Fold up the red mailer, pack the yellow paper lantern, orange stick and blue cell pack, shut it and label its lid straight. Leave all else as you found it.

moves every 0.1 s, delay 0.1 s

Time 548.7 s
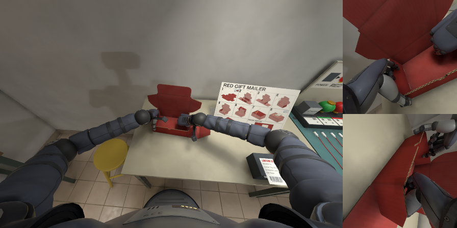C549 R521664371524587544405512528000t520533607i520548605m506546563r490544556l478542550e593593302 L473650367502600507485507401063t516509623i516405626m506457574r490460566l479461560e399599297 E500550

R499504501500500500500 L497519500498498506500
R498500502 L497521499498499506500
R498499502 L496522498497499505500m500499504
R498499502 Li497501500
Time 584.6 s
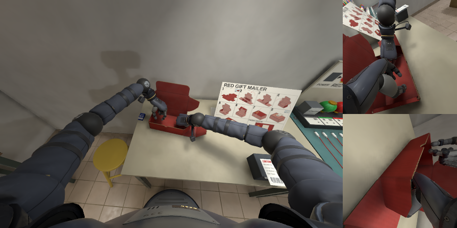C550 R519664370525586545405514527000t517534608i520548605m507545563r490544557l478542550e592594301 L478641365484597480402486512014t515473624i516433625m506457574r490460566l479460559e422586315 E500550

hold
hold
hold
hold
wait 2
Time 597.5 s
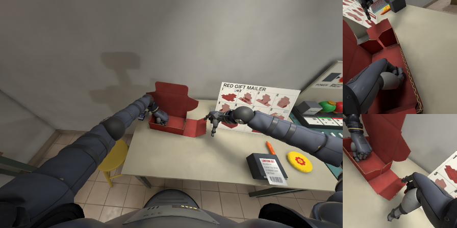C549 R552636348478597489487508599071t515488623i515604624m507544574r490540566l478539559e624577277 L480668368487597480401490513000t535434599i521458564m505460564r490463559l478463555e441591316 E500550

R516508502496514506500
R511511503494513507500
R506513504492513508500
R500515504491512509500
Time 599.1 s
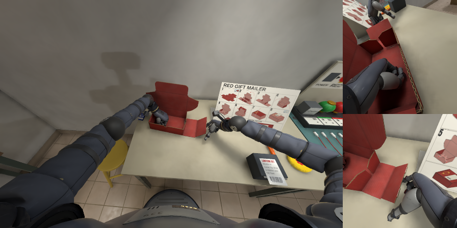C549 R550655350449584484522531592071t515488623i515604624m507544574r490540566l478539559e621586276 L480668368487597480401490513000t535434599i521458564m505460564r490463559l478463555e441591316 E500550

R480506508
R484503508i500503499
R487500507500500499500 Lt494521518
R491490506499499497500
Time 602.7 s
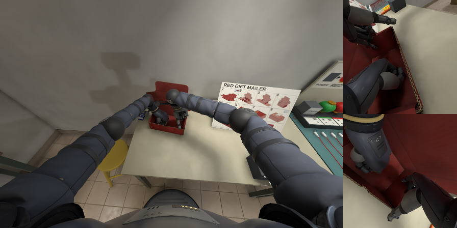C549 R513647361521583449520547586072t515488623i517606624m507544574r490540566l478539559e562583319 L481668368487597480401490513000t535434598i521458564m505460564r490463559l478463555e441592316 E500550

R507497502503507512500
R506495502505508513500i497503498
R505496501505508511500i496504497
R504498501505507509500 Lt495517517
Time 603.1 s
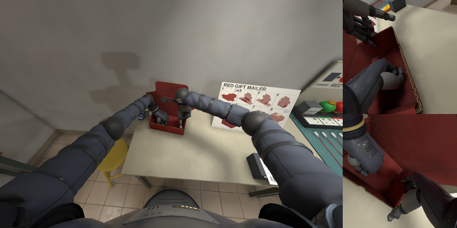C549 R514644360501588453520546587072t515488623i518606624m507544574r490540566l478539559e573584316 L480668368487597480401490513000t535434598i521458564m505460564r490463559l478463555e441592316 E500550

R503500502503504505500i495504497
hold
Ri495504497
Ri495504497
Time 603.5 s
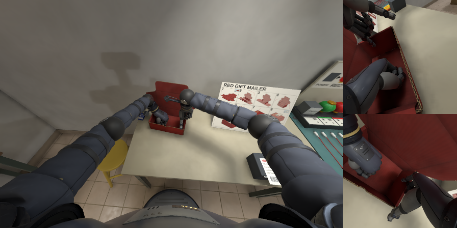C549 R514644360493590457520544588073t515488623i516607623m507544574r490540566l478539559e579586314 L481668368487597480401490513000t535434598i521458564m505460564r490463559l478463555e441592316 E500550

R502502503500501500500t500501500i497500499
R504502503501496500500
R506502503502491501500t500502501i498497501
R506502503502489501500i498498501 Lt494518518
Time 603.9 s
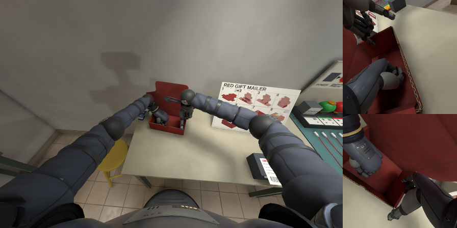C549 R515644360495590458515543589071t515489623i516605624m507544574r490540566l478539559e580586313 L481668368487597480401490513000t535434598i521458564m505460564r490463559l478463555e441592316 E500550

R507502503502488501500t500504501i499496501
R506503503501487501500t500509502i499494502
R506504504500487500500t500517502i499486503m500500497r500500497l501501498
R505504505500486500500t500523502i499479504
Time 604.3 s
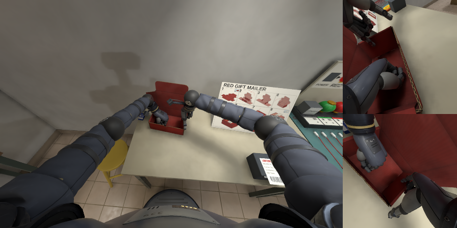C549 R517644360501592460496540592063t515495625i516603625m507544574r490540566l478539559e584585312 L480668368487597480401490513000t535434598i521458564m505460564r490463559l478463555e441592316 E500550

R505504505500486500500i499480504m500500497r500500497l501500497
R506505504500486500500t501515499i500481502m500500497r500500497l500500498
R506505504501486500500t500506499i499488501m500500497r500500497l500500498
R506505504501486500500t500506499i499488500m500500497r500500497l500500498
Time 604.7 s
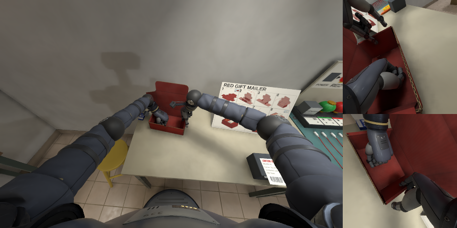C549 R519644361509592463476538589032t516518626i517585629m507544569r490540562l479540556e586584311 L481668368488597480401490513000t535434598i521458564m505460564r490463559l478463555e441592316 E500550

R505505504501486500500t499485499i497510496m500500505r500500502l500499504e505495500
R505505504501486500500i497513494
R506505505501486500500t500488499i498516495r500500505
R505504506501486500500t500497499i499502498
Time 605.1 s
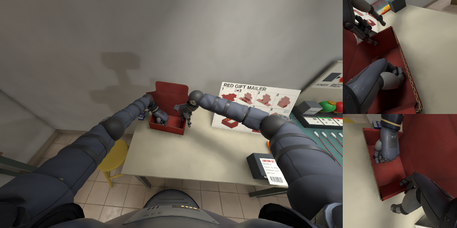C549 R521645362516593468457536583046t515507625i515592625m507544573r490540563l479539559e588583311 L480668368487597480401490513000t534434598i521458564m505460564r490463559l478463555e441592316 E500550

R503504506501485501500t500503500i500493501 Lt495519518
R501504506501485501500t500510500i500483502m500499499r500500499l500501499
R501504506501486501500t501515499i501480501m500500497r500500497l501500497
R501504506501486501500t501518498i501477500l501500497
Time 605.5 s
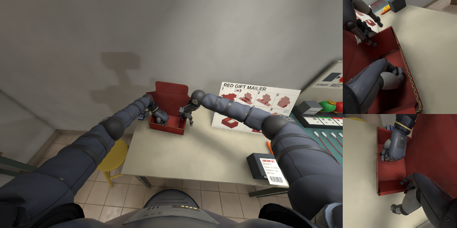C549 R522646364522594475439533572040t515512625i515589625m507544573r490540565l478539559e589583311 L480668368487597480401490513000t535434598i521458564m505460564r490463559l478463555e441592316 E500550

R502505505501486501500t500506500i500488500m500500497r500500497l501501497
R501505505501486502500i500493499m500500497r500500497l500500498
R502504504501486503500m500500497r500501498l500501498 Lt494520518
R501504504501485503500t500503499i500491499
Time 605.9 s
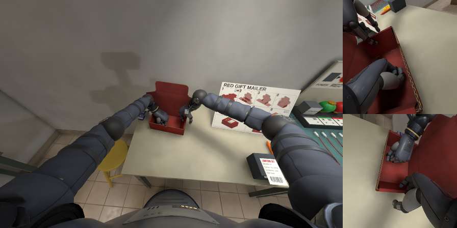C549 R522647365524596483424529558025t515522624i515579625m507544569r490540561l479540555e589583311 L480668368488597480401490513000t535434598i521458564m505460564r490463559l478463555e441592316 E500550

R501505505502485503500
R500505505502486504500t500504499
R500505504501486505500t500503500i501492500m500500501l500500501
R500505504501485505500t500503500i501492499r499500501
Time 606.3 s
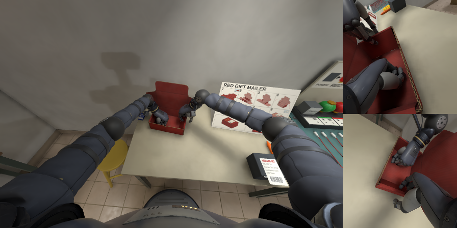C549 R522647366521597491411523540020t515525623i514576625m507544568r491541560l479540555e590584310 L481668368488597480401490513000t535434598i521458564m505460564r490463559l478463555e441592316 E500550

R499505504501486504500t500503500
R499504503501491504500t500503500i501493499
R499504502500495504500t500503500
R498504501500498505500i501494500
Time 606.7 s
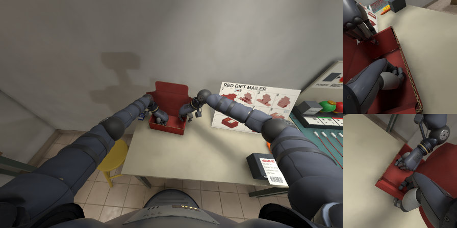C549 R521648367515599497404516525014t516529623i515571625m507544569r490541561l478540556e590586309 L481668368488597480401490513000t535434598i521458564m505460564r490463559l478463555e441592316 E500550

R498504501500500505500t500503500i501494500
R499504502i501494499
R499504503t500503499i501494499
Rt500503499i501494499
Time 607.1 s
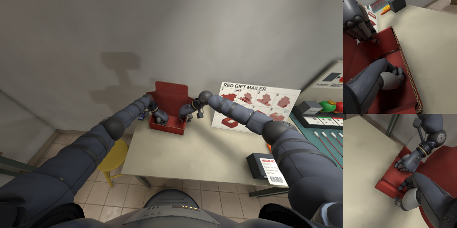C549 R520648367510599498403510524010t516532623i515568625m507544569r490541561l478540556e591587308 L480668368487597480401490513000t535434599i521458564m505460564r490463559l478463555e441592316 E500550

R499503502
R500503502m500500501
Ri500495499
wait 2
Rt500502500
hold
Ri501495499
Ri501494499
hold
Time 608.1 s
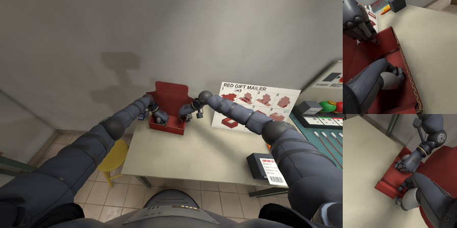C549 R520648367510599498403510524007t515533623i515566625m507544569r490541561l478540556e590587308 L480668368487597480401490513000t535434599i521458564m505460564r490463559l478463555e441592316 E500550

hold
R500505502t500503499r500500501
R500506502l501499501
hold
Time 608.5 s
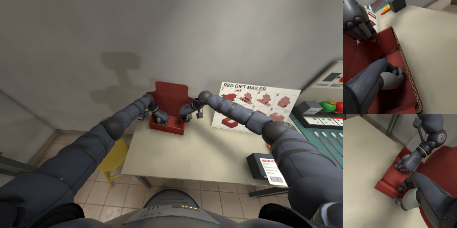C549 R520648367510599498404510524006t515534623i515566625m507544569r490541561l478540556e590587308 L480668368487597480401490513000t535434599i521458564m505460564r490463559l478463555e441592316 E500550

Rt500504500i501494499
Rt500505499i501493498
Rt501506498i501492498r500501499l500501499
Rt501508498i501490498m500500499
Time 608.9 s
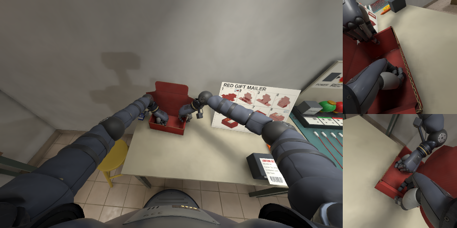C549 R520649367510599498404510524005t515534623i515565625m507544569r490540562l479539556e590588308 L480668368487597480401490513000t535434599i521458564m505460564r490463559l478463555e441592316 E500550

R500504503t501508498i502490498
Rt501509497i502489497r500500499l500500499
Rt501511497i502488497m500500499
Rt501512496i502486496r500500499
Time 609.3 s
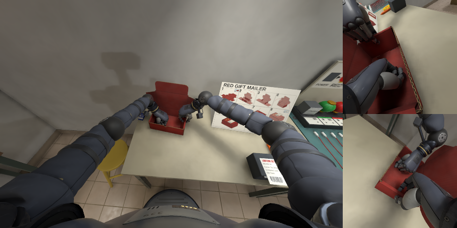C549 R520649367510599498404510524003t516536623i516563625m507544568r490541561l478540555e590588308 L480668368487597480401490513000t535434599i521458564m505460564r490463559l478463555e441592316 E500550

R500507502t501513496m500500499r500501499l501500499
R500510502t501515495i502484495m500500499r500501499e500500500
R500512501t502516494i503483494r500501499
R500515501 Lt495520518
R501518501t502519493i503482493m500501499r500500499l500500499
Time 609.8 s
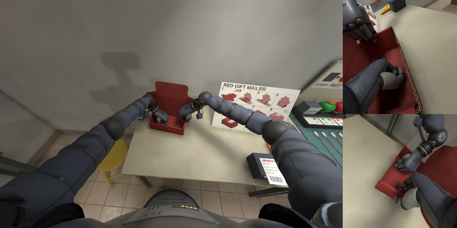C549 R519649367510600498404510524002t515536623i515562625m507544567r490542560l479540554e590587308 L480668368487597480401490512000t534434599i521458564m505460564r490463559l478463555e441592316 E500550

R502520500i503481493m500501498r500500498
R502522499
R503524499t502523491i503480492l500501499
hold
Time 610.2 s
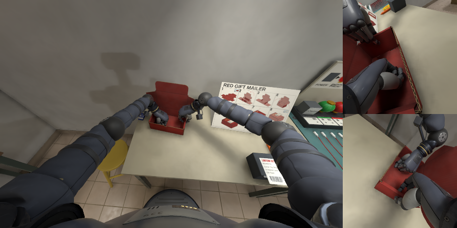C549 R519650368509600499403509525003t515534623i516560623m507545565r490542558l479540553e590588308 L480668369487597480401490512000t534434599i521458564m505460564r490463559l478463555e441592317 E500550

Rt503525490i504479492m500500499r500501499l500501499
R504523499t503527489i504479492 Lt496520518
Ri504478491m500500499l500500499
R503522497t502529488i501476490m500500499r499500499
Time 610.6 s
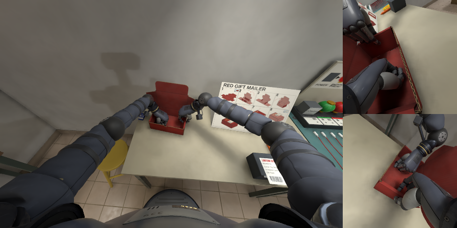C549 R519650368508600500404508525004t517533624i520559623m507545564r490543557l478542552e590588308 L481668369487597480401490512000t534434599i521458564m505460564r490463559l478463555e441592317 E500550

R503518497
R503514499
R503510499 Lt497520518
R502506499
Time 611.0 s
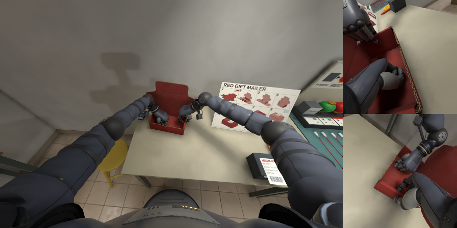C549 R519650368509600499404509525003t516534624i519560624m507545564r489542557l478541552e590588308 L481668368487597480401490512000t534434599i521458564m505460564r490463559l478463555e441592316 E500550

R502502500
R501499501
R501499501 Lt495520518
hold
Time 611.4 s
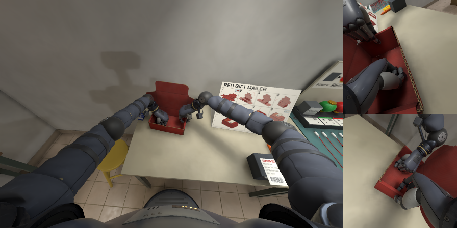C549 R520649367510600498404510525003t517536624i519561625m507545564r489542557l478541552e591587307 L481668368488597480401490513000t536434598i521458564m505460564r490463559l478463555e441591316 E500550

hold
Lt494520518
Rt501525488i501473487m500500499r500501499l500501499
hold
hold
Lt493520518
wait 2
R502499502501499504500
R503499501502499510500
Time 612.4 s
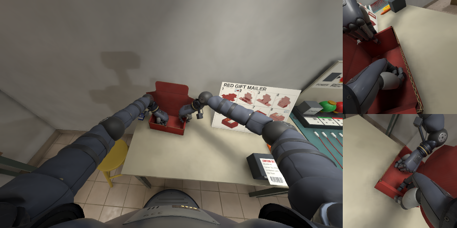C549 R520649367509600498403509524003t516535624i518561625m507545563r490543556l478542551e591587307 L481668368487597480401490513000t535434598i521458564m505460564r490463559l478463555e441591316 E500550

R503498501502500512500
R503498502502500511500
R503498502503500511500t502524489i503472486 Lt493519518
R502497502503500511500
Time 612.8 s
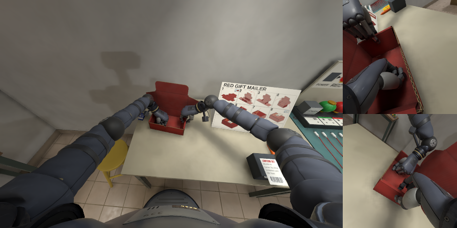C549 R520649366492600502403492524002t516537623i518562625m507545563r490543556l478542551e595591302 L481668368487597480401490513000t535434598i521458564m505460564r490463559l478463555e441591316 E500550

R502497503501500508500
R501497503 Lt492519518
hold
hold
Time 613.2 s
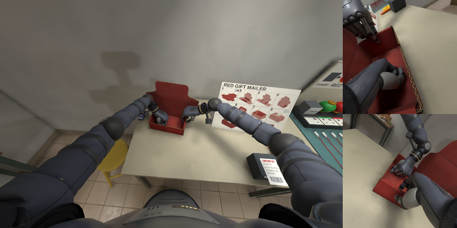C549 R520649366483599504404483524001t515537623i516562625m507545563r490543556l478542551e597594299 L481668368487597480401490513000t535434598i521458564m505460564r490463559l478463555e441592316 E500550

R498499504498499493500t501512496i502485495
R497501504496499485500t501500500i501500500e491483518
R496501504496500483500t500499500i500501500e489481520
R497501504496500483500
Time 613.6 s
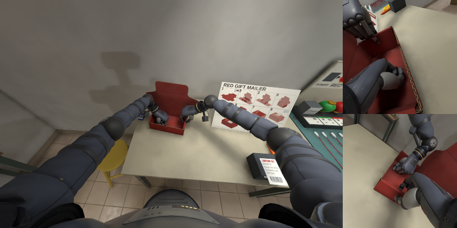C549 R520649367494600501403494524003t515536623i516563625m507545563r490543556l478542551e594591303 L480668368487597480401490513000t535434599i521458564m505460564r490463559l478463555e441592316 E500550

R497502504496500483500t500500499i500500499
R498503504496500484500i500499500
R498505504496500486500t500497500i500502500
R498506504497500488500t500496500i501503500
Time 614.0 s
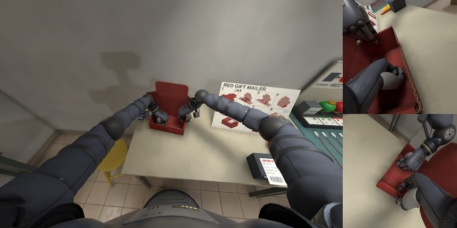C549 R520649367522597495405522523006t515534623i516565625m507545563r490543556l478542551e588585311 L481668368487597480401490513000t535434599i521458564m505460564r490463559l478463555e441592316 E500550

R498509504498500493500
R498511504t500499500
R499510503
Ri500499500 Lt493519518
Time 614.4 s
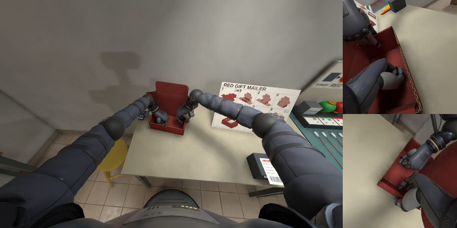C549 R519651367530595493408531523011t515531623i517569625m507545563r490543556l478542551e582584314 L481668368487597480401490513000t535434599i521458564m505460564r490463559l478463555e441592316 E500550

Rt500502500i499498500m499499511r500497510l501497508
Rt500503500i499496500m499499509r500497508l501497507
Ri499496499m500500506r500499505l501498505 Lt494519518
R500505504t500504499i499495499l501500500
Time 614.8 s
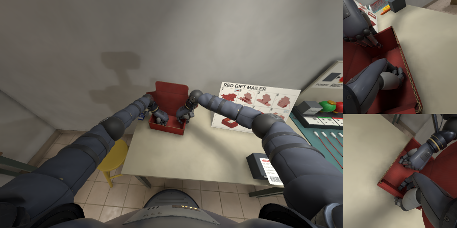C549 R519652367530595493408531523009t515532623i516568625m506543571r490540563l478539557e582584314 L481668368487597480401490513000t535434599i521458564m505460564r490463559l478463555e441592316 E500550

R499508504t500506499i500494499m500500497r500501498l501501498
R499509504m500500497r500500497l501501498
R500510504t500504499i500498500m500500498r500500498
R500512504t500502499i500501500m500500501r500500501l500499501
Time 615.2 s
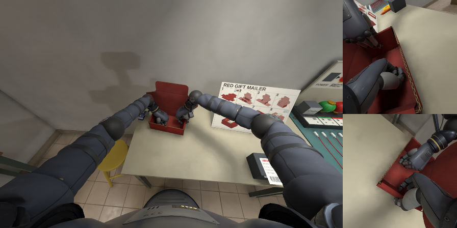C549 R518653367529595493407530523009t515530624i516565624m506544568r490541561l479540555e581585314 L480668368487597480401490512000t534434599i521458564m505460564r490463559l478463555e441592316 E500550

R500513504t500501499i500503500m500500502
R500513504t500501499m500500502
R500512503i500501500
R500510503
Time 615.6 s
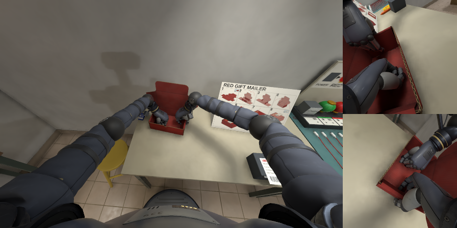C549 R518656367530595493407530523013t515528624i516568624m507544570r490541562l478539556e580586313 L481668368487597480401490513000t534434599i521458564m505460564r490463559l478463555e441592316 E500550

hold
R500506503t501501500i500501501m500500504r500499503l500500503
Rt501507499i500495500m500500502r500499502l500500501
Rt501513497i501488498m500500498r500500498l501501498
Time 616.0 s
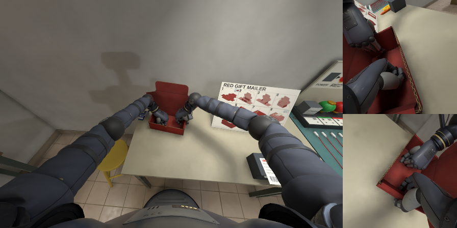C549 R518657367530595493407530523014t515528624i515570625m507544572r490540564l478539558e580587313 L480668368487597480401490513000t534434599i521458564m505460564r490463559l478463555e441592316 E500550

Rt502522493i503478493r500500497
R501505503t504533486i505468487r500500497 Lt495520518
R502506503t504535485i505467486m500500497r500500497l500500498
Rt504534485i505468486m500500497l500500498
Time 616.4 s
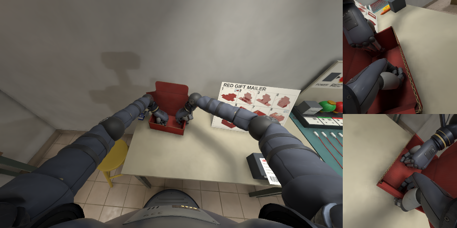C549 R519657367530595493407530523006t515532623i516563623m507544569r490540561l479540555e580587313 L480668368487597480401490513000t535434599i521458564m505460564r490463559l478463555e441592316 E500550

R500505502t504534484i504475488m500500497r500501497l500501498
Rt504535483i502484493m500500497l500501498
R500505503m500500497l500501498
R500505503r500501498l500501498
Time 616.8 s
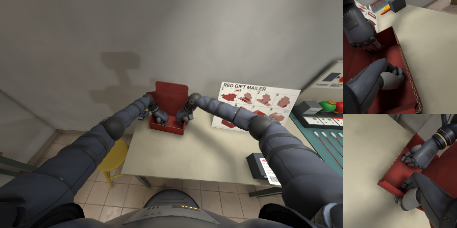C549 R519657367530595493408531523000t515535623i517553621m507544565r490542559l478541553e580587313 L480668368487597480401490513000t535434599i521458564m505460564r490463559l478463555e441592316 E500550

Ri503483491m500501498
hold
Lt495519518
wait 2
R499508502t504530486i501485493r500500498
R500510502t503525489i500490495
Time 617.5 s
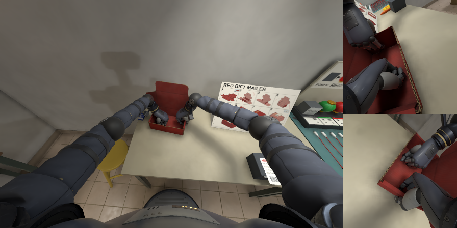C549 R519657367530595493408531523000t515535623i519554621m507545563r490544558l478542551e580587313 L480668368487597480401490513000t535434599i521458564m505460564r490463559l478463555e441592316 E500550

R500512502t503522491i500493497
R500514502t503520493i501496499
R501516501t503518493i500498500r500499499
R501516501t503517494i500500501
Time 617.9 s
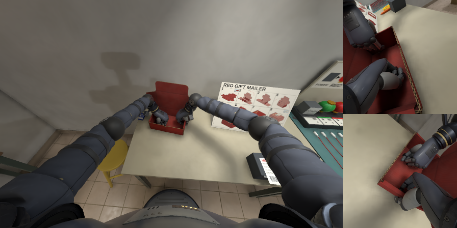C549 R519658368530595494408531523000t515534623i517554621m507545563r490544556l478542551e580587313 L480668368487597480401490512000t534434599i521458564m505460564r490463559l478463555e441592317 E500550

R501514501t503516495i500500501
hold
Rt502515495
hold
Ri500500499
hold
R501510502t501511497i499500500
R500506503t500504499i500500501
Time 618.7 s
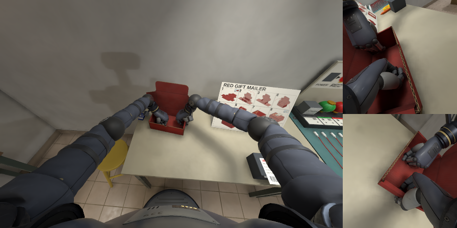C549 R519659367531595494408531522001t516535623i517556622m507545563r490544555l478542551e580588313 L481668368487597480401490512000t534434599i521458564m505460564r490463559l478463555e441592316 E500550

R498501504500500500500t500499500 Lt496520518
R498501504t500498500i500501500
R499499504t500500499i500500499
R500490503499501501500t500499500i500502500
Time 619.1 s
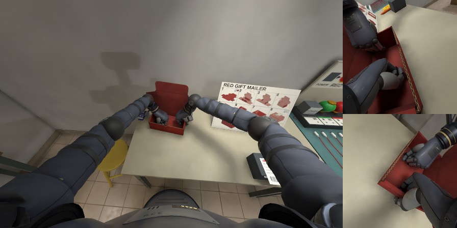C549 R519659367531595494408532522004t516532623i517557623m507545563r490543556l478542551e579587313 L480668368487597480401490513000t535434599i521458564m505460564r490463559l478463555e441591316 E500550

R501480502498501502500i500501500r500501500e509488502
R502478503499501504500
R502482503501500506500t499498501i498508502m499499512r500497510l501497509 Lt495520518
R502490502502500511500t499497501i498507502m500499508r500497507l501498506
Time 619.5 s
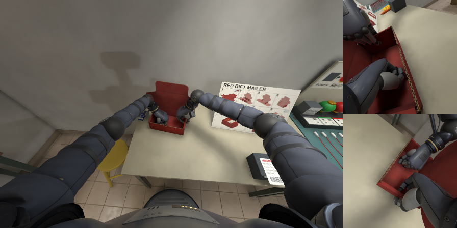C549 R519650367527596494407528523006t516531623i517559623m507545563r490544556l478542551e583584313 L480668368487597480401490513000t535434599i521458564m505460564r490463559l478463555e441591316 E500550

R502499502503500515500i499505502
R502507503502500512500m500500502r500500502l500500502 Lt494520518
R501512503501500507500r500500502
R500517502
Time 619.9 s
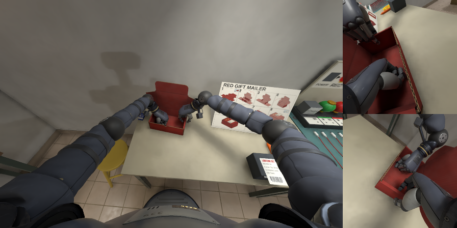C549 R519649367510600498403510524011t515528624i515565625m507543572r490541564l479539558e590587308 L480668368487597480401490513000t535434599i521458564m505460564r490463559l478463555e441591316 E500550

R500521501m500500502r500499501l500500501 Lt494519518
R502525500m500501503r500499501
R504528499m500501505
R505526498
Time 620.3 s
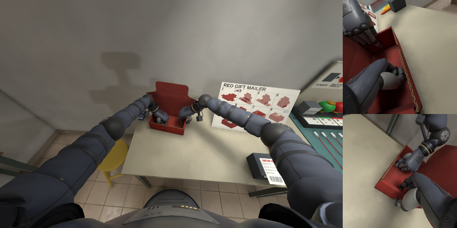C549 R519653368507600500403507524011t515528624i515565625m507544564r490540565l478539559e590590307 L481668368487597480401490512000t534434599i521458564m505460564r490463559l478463555e441592317 E500550

Rm499500510r500500502
Rm499500512r500500503
Rm499500513
R507520499i500497500m500499511 L494520500t496520518
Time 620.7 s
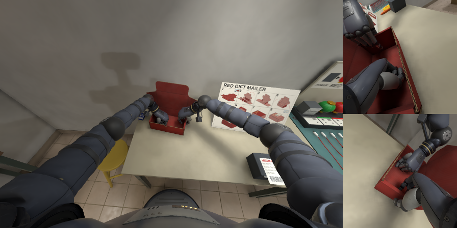C549 R519654368508600501403508523012t515528624i515565625m506544571r490541561l478539559e590590307 L481668368488597480401490512000t534434599i521458564m505460564r490463559l478463555e442592317 E500550

R507506500i500496500m500500502 L496516500t496520518
R506496502i500496500m500500499r500499506 L498511500500500502500
R505496503i500495500 L498507499
Ri500496500 L496505498501500502500
